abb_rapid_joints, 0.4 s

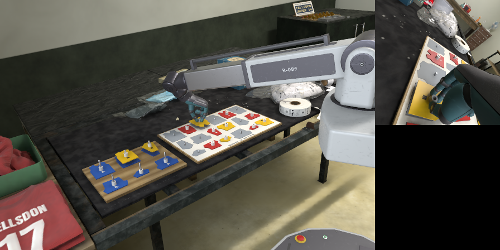R joints 9 77 237 -29 -100 127, 671 -192 43, 0 0 -100, -71 -71 0, 7, tips 15 36 122, 24 61 122, 6 55 123, -8 30 69, -17 31 61. Torso joints 649. Base. Camera 84 985 662, 43 -79 -44, -89 -45 -8
MoveAbsJ [8.6,76.6,237.3,-29.3,-99.6,127.5], vmax, fine, tool0;
g_MoveTo 6.6;
Set_thumb [15.0,36.2,121.7];
Set_index [23.9,60.6,122.5];
Set_middle [6.2,54.9,123.1];
Set_ring [-7.7,29.5,68.6];
Set_little [-17.0,30.7,61.0];
Set_torso [648.7];
Set_base [0.0,0.0,0.0];

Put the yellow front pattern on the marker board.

MoveAbsJ [8.6,75.5,241.1,-29.2,-98.5,128.1], vmax, fine, tool0;
g_MoveTo 7.1;
Set_thumb [15.1,35.1,121.7];
Set_index [23.9,61.6,122.5];
Set_middle [6.2,55.9,123.1];
Set_ring [-7.8,29.5,67.9];
Set_little [-16.1,30.7,61.1];
Set_base [0.1,-0.1,0.0];
